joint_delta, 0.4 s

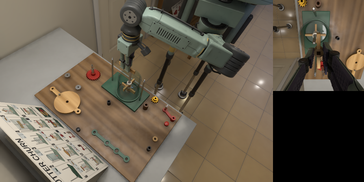R joints -17 116 72 96 -118 -103 20, 594 -285 236, 1 0 -100, 96 -29 1, 18. Torso joints 619. Base. Camera 1068 -128 807, -54 -11 -84, -36 93 11

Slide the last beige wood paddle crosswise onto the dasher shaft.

R489495494514497498501492
